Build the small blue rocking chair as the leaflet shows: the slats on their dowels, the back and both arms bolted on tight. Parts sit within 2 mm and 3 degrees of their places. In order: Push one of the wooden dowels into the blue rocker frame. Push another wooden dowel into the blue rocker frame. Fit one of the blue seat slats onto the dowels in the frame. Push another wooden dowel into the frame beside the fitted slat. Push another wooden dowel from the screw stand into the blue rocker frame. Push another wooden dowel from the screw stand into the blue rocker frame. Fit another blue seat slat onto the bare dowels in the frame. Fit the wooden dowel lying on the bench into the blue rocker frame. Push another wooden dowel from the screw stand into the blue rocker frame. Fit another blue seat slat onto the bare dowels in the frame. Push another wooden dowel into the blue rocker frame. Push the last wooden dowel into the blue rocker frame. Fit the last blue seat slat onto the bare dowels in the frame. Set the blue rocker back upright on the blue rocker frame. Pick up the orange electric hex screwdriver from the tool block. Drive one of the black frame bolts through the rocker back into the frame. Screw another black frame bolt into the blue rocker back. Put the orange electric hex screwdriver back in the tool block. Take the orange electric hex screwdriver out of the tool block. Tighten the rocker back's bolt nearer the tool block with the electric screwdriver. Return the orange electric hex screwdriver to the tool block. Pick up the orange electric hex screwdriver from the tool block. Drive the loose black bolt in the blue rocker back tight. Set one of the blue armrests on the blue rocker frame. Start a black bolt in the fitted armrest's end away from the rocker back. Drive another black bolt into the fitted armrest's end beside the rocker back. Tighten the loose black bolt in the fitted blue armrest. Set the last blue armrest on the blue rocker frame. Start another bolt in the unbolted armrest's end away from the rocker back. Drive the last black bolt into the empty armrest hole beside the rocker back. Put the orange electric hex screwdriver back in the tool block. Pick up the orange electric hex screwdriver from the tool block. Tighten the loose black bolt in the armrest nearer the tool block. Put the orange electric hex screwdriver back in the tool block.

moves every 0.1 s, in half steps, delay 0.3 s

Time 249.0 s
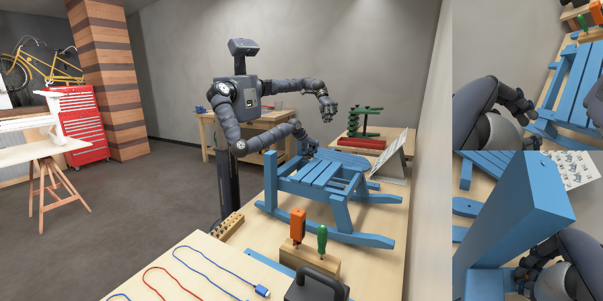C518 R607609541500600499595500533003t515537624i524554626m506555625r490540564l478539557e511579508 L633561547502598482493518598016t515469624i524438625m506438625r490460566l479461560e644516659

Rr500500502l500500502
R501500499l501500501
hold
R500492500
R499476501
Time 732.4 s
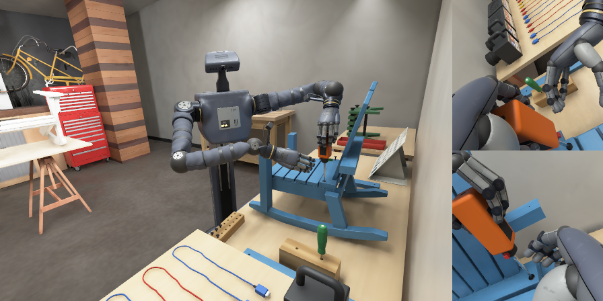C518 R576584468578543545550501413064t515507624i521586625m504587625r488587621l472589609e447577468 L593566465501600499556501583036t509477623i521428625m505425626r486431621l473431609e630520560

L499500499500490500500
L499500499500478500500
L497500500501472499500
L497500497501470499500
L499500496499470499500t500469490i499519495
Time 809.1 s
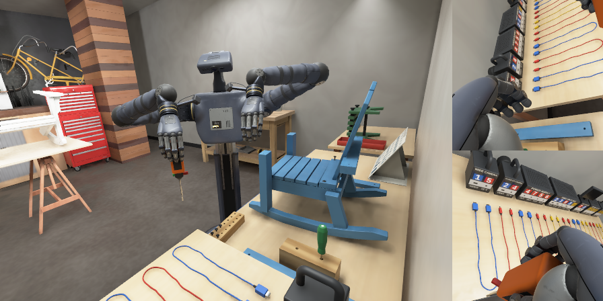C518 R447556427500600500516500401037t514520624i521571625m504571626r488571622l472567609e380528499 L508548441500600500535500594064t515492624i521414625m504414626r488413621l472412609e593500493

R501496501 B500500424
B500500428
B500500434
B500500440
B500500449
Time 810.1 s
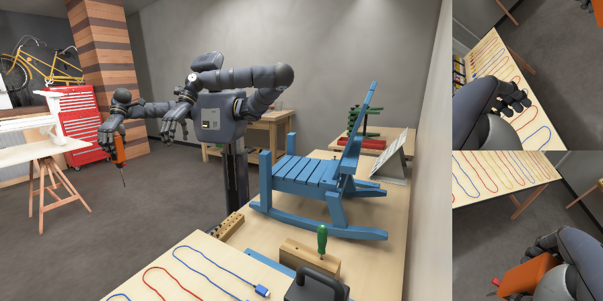C518 R385556463500600500470500405037t514520624i521571625m504571626r488571622l472567609e359528557 L447548448500600499574500567064t515492624i521414625m504414626r488413621l472412609e546500456

B485500501
B471500501
B457500501
B447500500
L509492514 B440500500
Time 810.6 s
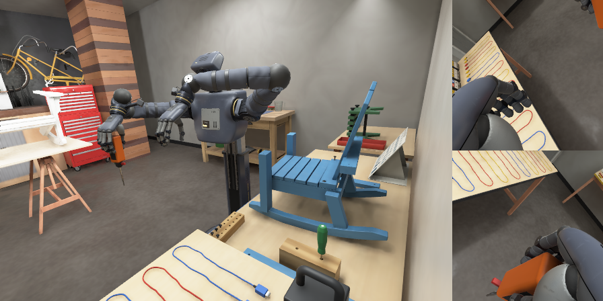C518 R386557468500600501468501405037t514520624i521571625m504571626r488571622l472567609e362528564 L447549452500600501575499567064t515492624i521414625m504414626r488413621l472412609e548500460

B438500500
B440500500
B446500500
B455500500
B468500500
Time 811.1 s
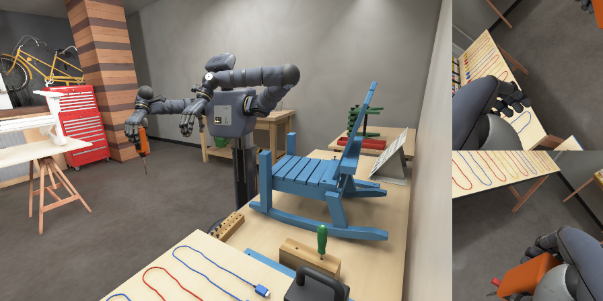C518 R404555495500600500468499405037t515520624i521571625m504571626r488571622l472567609e379528589 L465547480500600500575500567064t515492624i521414625m504414626r488413621l472412609e564500486

B483500500
B495500502
B500500507
B501500516
B500500525
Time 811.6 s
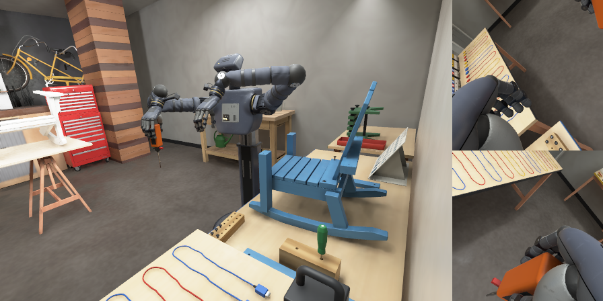C518 R413555508499600499468499405037t514520624i521571625m504571626r488571622l472567609e387528602 L474547492499600500575501567064t515492624i521414625m504414626r488413621l472412609e573500498

B500500533
L507496504 B500500540
R503496497 B500500547
L500502497 B500500554
R501498499 L501500499 B500500560
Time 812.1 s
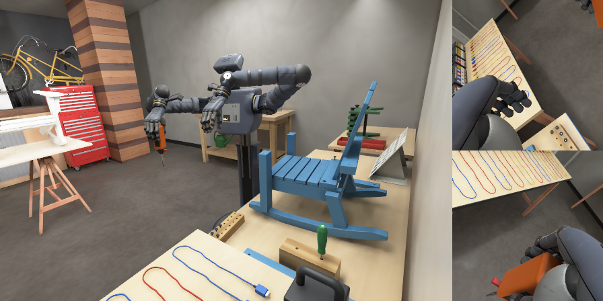C518 R423556498500600500478500403037t514520624i521571625m504571626r488571622l472567609e388528589 L486547488500600500568500574064t515492624i521414625m504414626r488413621l472412609e584500503

B500500565
L506498503 B500500570
B500500575
R503498500 B500500579
B500500582
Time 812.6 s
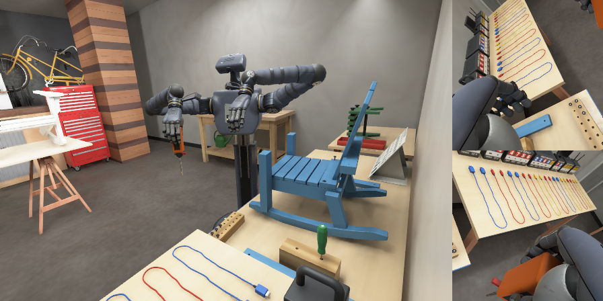C518 R452556478500600500500500400037t514520624i521571625m504571626r488571622l472567609e398528560 L515548483500600500550500587064t515492624i521414625m504414626r488413621l472412609e608500521

B500500584
B500500585
B500500585
Rt502528492 B500500585
B500500584
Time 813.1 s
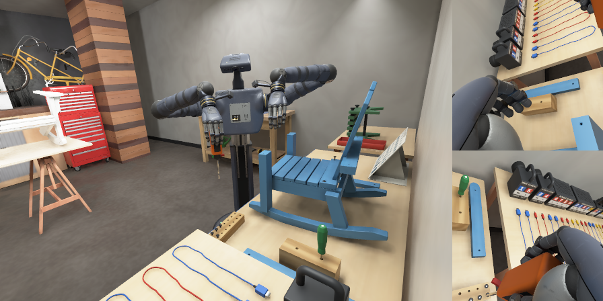C518 R497556464500600500530500405037t514520624i521571625m504571626r488571622l472567609e421528526 L556548488500600500521500598064t515492624i521414625m504414626r488413621l472412609e632500552

B500500581
B500500578
B500500575
B500500571
B500500565
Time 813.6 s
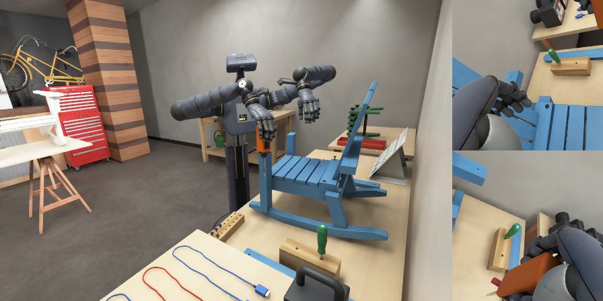C518 R543556465500600500557500418037t515520624i521571625m504571626r488571622l472567609e452528501 L592548504500600500491500600064t515492624i521414625m504414626r488413621l472412609e646500588

B500500559
B500500553
R497498500 B500500547
L497498500 B500500540
R496496499 B500500532
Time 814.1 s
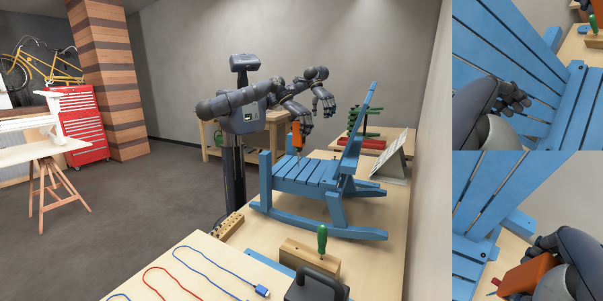C518 R578556474500600500575500434037t515520624i521571625m504571626r488571622l472567609e481528488 L616548525500600500468500595064t515492624i521414625m504414626r488413621l472412609e649500619

Re494494500 B500500523
B500500515
R494498500 L496500499
hold
hold
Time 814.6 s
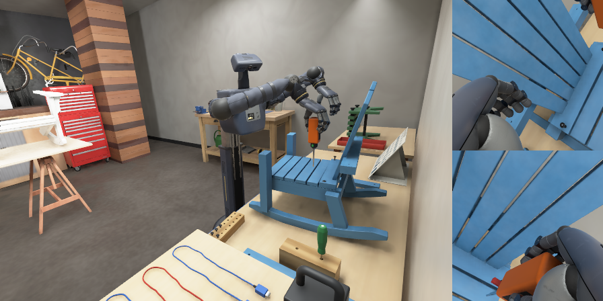C518 R593556481500600500582500442037t515520624i521571625m504571626r488571622l472567609e495527485 L626547536500600500458500591064t515492624i521414625m504414626r488413621l472412609e648500633

R500498500
L500500500
hold
hold
hold
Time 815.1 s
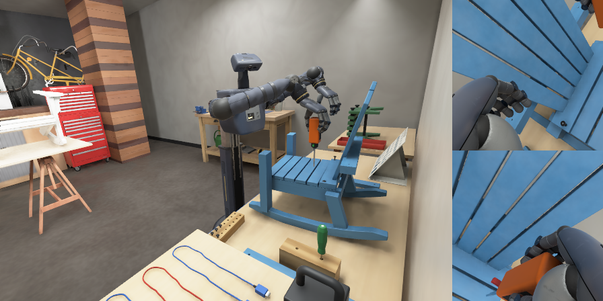C518 R593556481500600500582500442037t515520624i521571625m504571626r488571622l472567609e495528485 L625548536500600500458500591064t515492624i521414625m504414626r488413621l472412609e648500633

R507478510 L517510500494494506500
R520464520 L540522500489486514500
R547470544t500528492i500485496 L559532500483482520500
R571490565 L568536500480480523500
R582502576 L571538500480478523500
R584504575500498500500e583486527 L568538500480476523500
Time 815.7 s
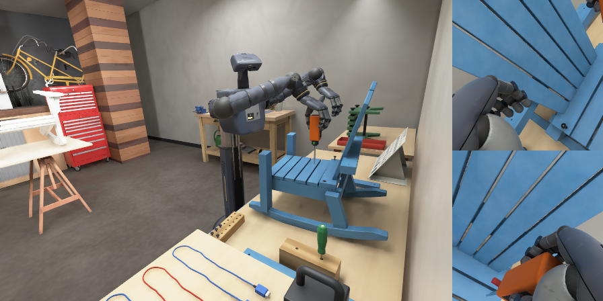C518 R595552484500600500582500442037t515520624i521571625m504571626r488571622l472567609e500525486 L630551535493600494452502588064t515492624i521414625m504414626r488413621l472412609e651506637

R579504573e583488532 L565538497479476524500
R578502575e583492538 L564538498479478524500
R579504576e585492545 L565538500480478523500
R581504575500500500500e584488552 L566538498480478523500
R576504571 L566538498480478523500
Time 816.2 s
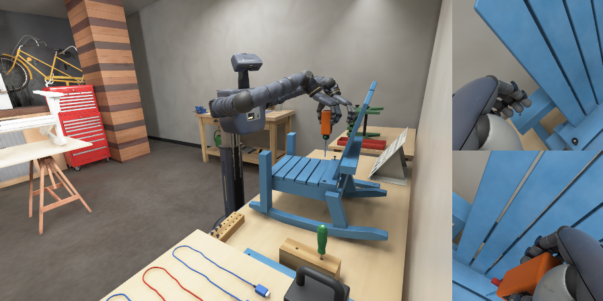C518 R617553503500600500582500443037t515520624i521571625m504571626r488571622l472567609e524523493 L648561533476593473434504575064t515492624i521414625m504414626r488413621l472412609e654518646

R567506564501500499500 L564536498480478523500
R541520541 L549530499483480517500
R517532517 L535522499487486513500
R501524501 L518512499493492507500
hold
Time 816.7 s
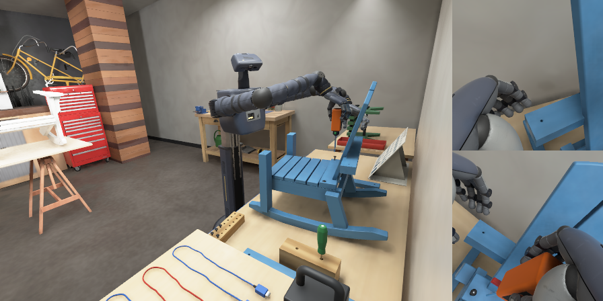C518 R636555522500600501582501443037t515520624i521571625m504571626r488571622l472567609e542522506 L665570532465580452420501560064t515492624i521414625m504414626r488413621l472412609e655527651

hold
L499498501
hold
hold
L499498499
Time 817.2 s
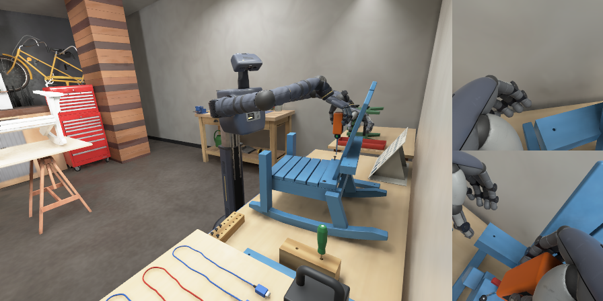C518 R637559522500600501582500443037t515520624i521571625m504571626r488571622l472567609e542524506 L668573532464576447417500556064t515492624i521414625m504414626r488413621l472412609e655528651

hold
L497498500
L497498500
hold
hold
R493502504
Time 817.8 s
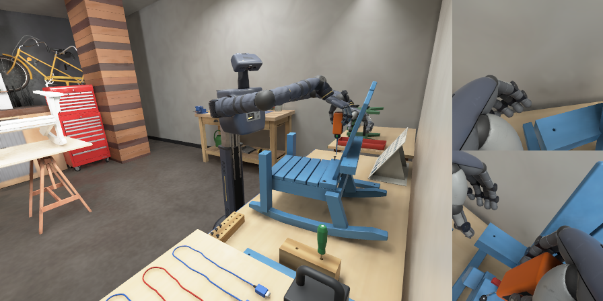C518 R637559522500600501582500443037t515520624i521571625m504571626r488571622l472567609e542524506 L668572531464576447417500556064t515492624i521414625m504414626r488413621l472412609e655528651

R490506507
R492508506
hold
R499500501
hold
hold
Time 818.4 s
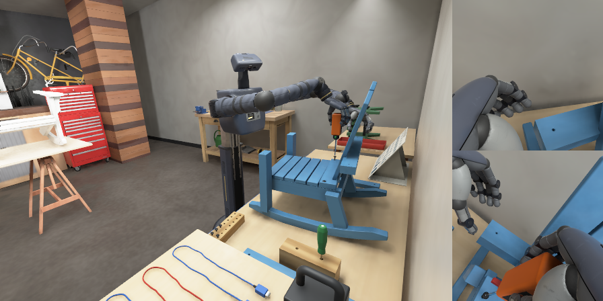C518 R636561523500600501582500443037t515520624i521571625m504571626r488571622l472567609e542525505 L668572531464576447417500556064t515492624i521414625m504414626r488413621l472412609e655528651

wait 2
R500500500
R499502499
R499504499
R499506499
R499508501
hold
R500506500
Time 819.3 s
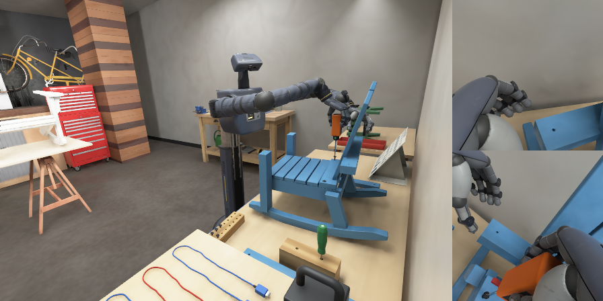C518 R636562523500600501582500443037t515520624i521571625m504571626r488571622l472567609e542526505 L668572531464576447417500556064t515492624i521414625m504414626r488413621l472412609e655528651

hold
hold
hold
R497510500
R496514501
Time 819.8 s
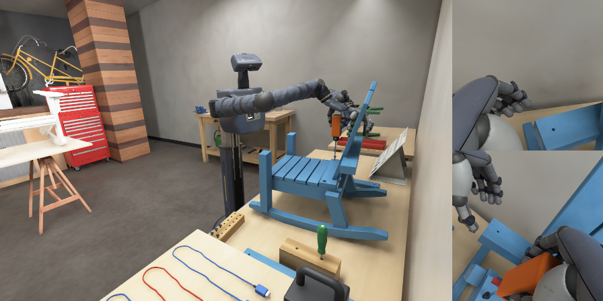C518 R636563523500600501582500443037t515520624i521571625m504571626r488571622l472567609e542526505 L668572531464576447417500556064t515492624i521414625m504414626r488413621l472412609e655528651

R496518501
R499522499t500530492m500492498r500495498
R500526497t500531491
R500528497t501532491m500492498
R500530497501500504500t504532490i499484496m501490497r500497500
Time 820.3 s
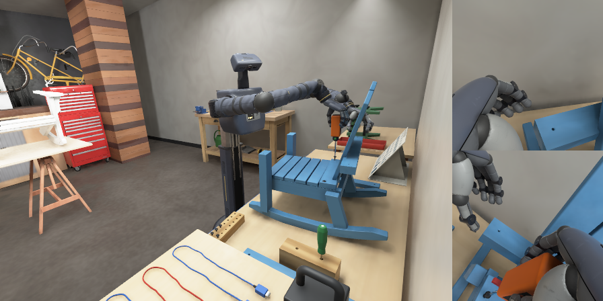C518 R636563524501600500582499443036t515519624i521570625m504570625r488570621l472567609e541527505 L668572532464576446417500556064t515492624i521414625m504414626r488413621l472412609e655528651

R500532494t504533490i499483496r500498500
R500532494
R500534494
hold
hold
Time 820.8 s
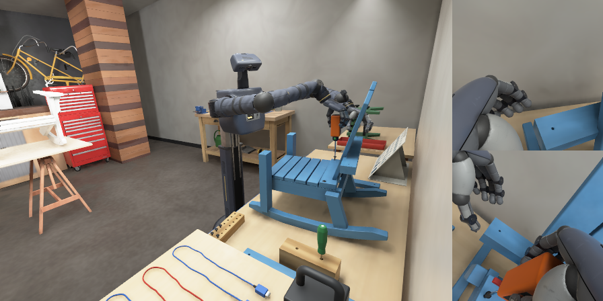C518 R636563524501600500583499444036t516519624i521570625m504570625r488570621l472567609e541527505 L668572532464576446417500556064t515492624i521414625m504414626r488413621l472412609e655528651

hold
hold
R500536494e497510497
R500540494e497512497 Le500492497
R500544494e496516496
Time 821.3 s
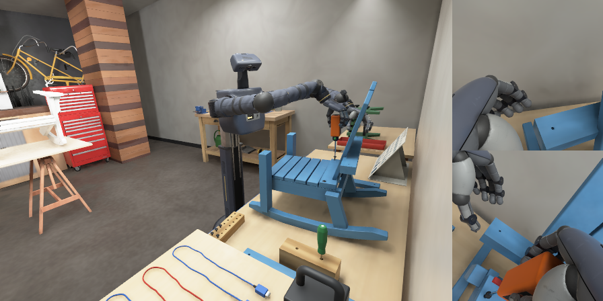C518 R636563524502600500583499444036t516520624i521571625m504570625r488571621l472567609e541527505 L668572532464576446417500556064t515492624i521414625m504414626r488413621l472412609e655528651

R501546493e496518496
Rt502534489i499482495r500497500
R500544492
Rt502535489
Rt503536488i500481495r500496499
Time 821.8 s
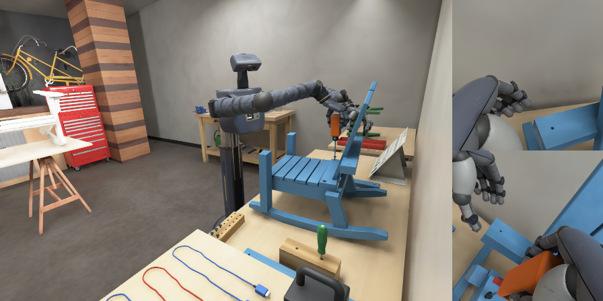C518 R636563524502600500583498444036t516520624i521571625m504570625r488571621l472567609e541526505 L667571532464576446417501556064t515492624i521414625m504414626r488413621l472412609e655527651

hold
Rt503537487m500489497
Ri499480494
hold
hold
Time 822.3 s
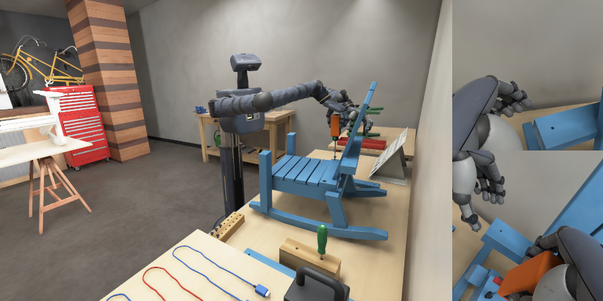C518 R636564524502600500583498444036t517520624i521571625m504570624r488570621l472567609e541526505 L667572532464576446417501556064t515492624i521414625m504414626r488413621l472412609e655527651

hold
R500540492
R500522492
R500506492
R501504493
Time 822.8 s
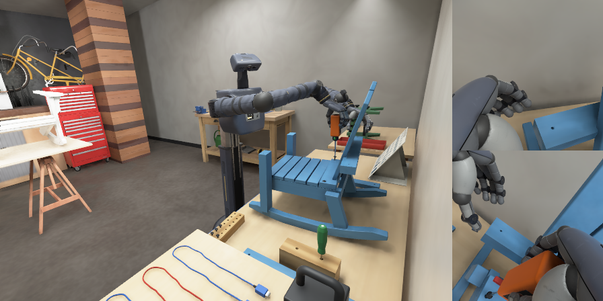C518 R636564524502600500583498444036t517520624i520571625m504570624r487569621l472567609e541526505 L667572532464576446417501556064t515492624i521414625m504414626r488413621l472412609e655527651

hold
Rt502536488i500481495
Rt501535489
hold
Rt501534489m500490497
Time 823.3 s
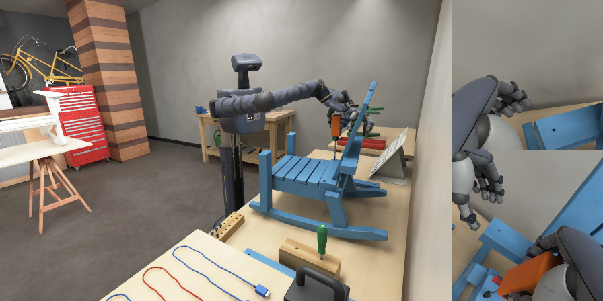C518 R636563523500600501583500444036t517520624i520571625m504570625r487570621l472567609e541526505 L668572531464576447417500556064t515492624i521414625m504414626r488413621l472412609e655527651

Rt501532490i500482495
hold
Ri500483496
Rt501531491
hold
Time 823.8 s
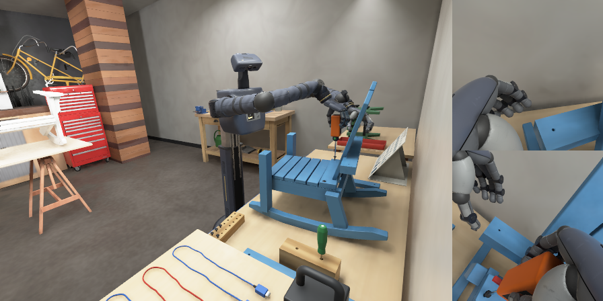C518 R636563524500600500583500444036t517520624i521571625m504570625r487570621l472567609e541526505 L668572531464576447417500556064t515492624i521414625m504414626r488413621l472412609e655527651

L500504497
L494512492
L490522484
L489528480
L489526480
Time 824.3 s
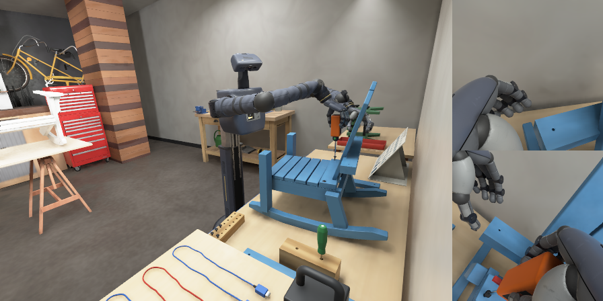C518 R636563524500600500583500444036t517520624i521571625m504570625r487570621l472567609e541526505 L668573531464576447417500556064t515492624i521414625m504414626r488413621l472412609e655527650

L489526480
L489526480
L489526480
L489524483
L493514490
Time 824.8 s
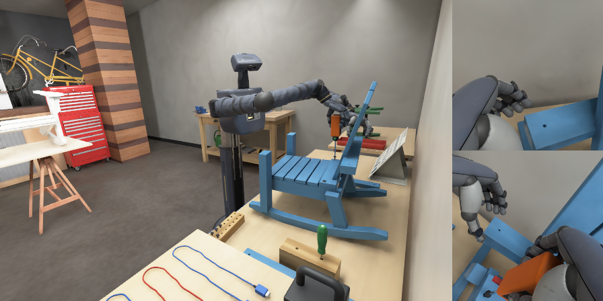C518 R636563524500600500583500444036t517520624i521571625m504570625r487570621l472567609e541526505 L665579526464576447417500556064t515492624i521414625m504414626r488413621l472412609e656530645

hold
hold
hold
hold
hold
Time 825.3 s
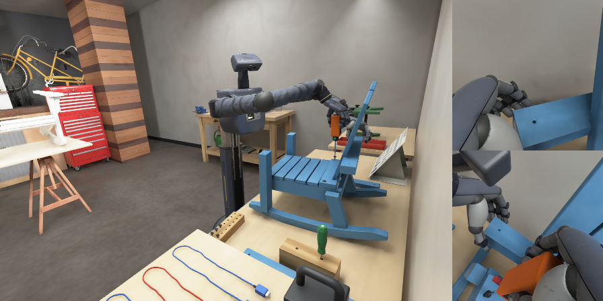C518 R636563523500600500583500444036t517520624i521571625m504570625r487570621l472567609e541526505 L663583524464576447417500556064t515492624i521414625m504414626r488413621l472412609e656531642

L503502500
hold
hold
hold
hold
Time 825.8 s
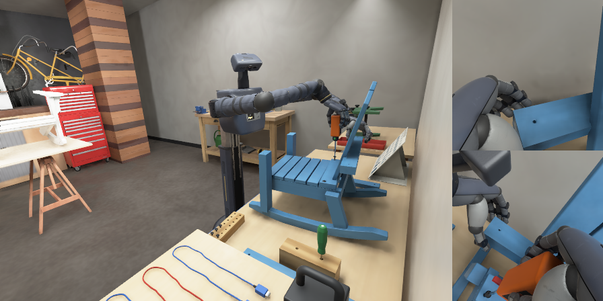C518 R636563524500600500583500444036t517520624i521571625m504570625r487570621l472567609e541526505 L663583524464576447417500556064t515492624i521414625m504414626r488413621l472412609e656531642

hold
hold
Lt500495500i500505500m500505500r500505500l500505500
hold
Lt500495500m500505500r500505500l500505500
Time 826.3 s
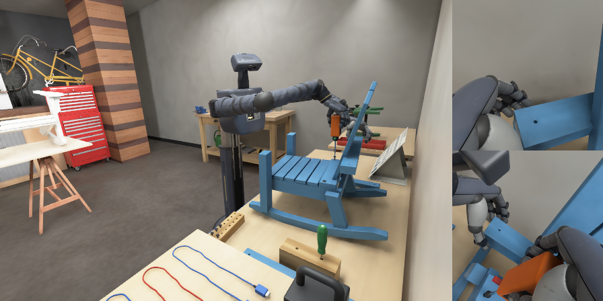C518 R636563524500600500583500444036t517520624i521571625m504570625r487570621l472567609e541526505 L663583524464576447417500556064t515492624i521414625m504414626r488413621l472412609e656531642

Lt500496500i500505500m500506500r500505500l500504500
Lt500496500i500505500m500506500r500505500l500505500
Lt500496500i500505500m500506500r500505500l500505500
Lt500501500i500505500m500506500r500505500l500505500
Lt500495500i500503500m500503499r500506500l500505500
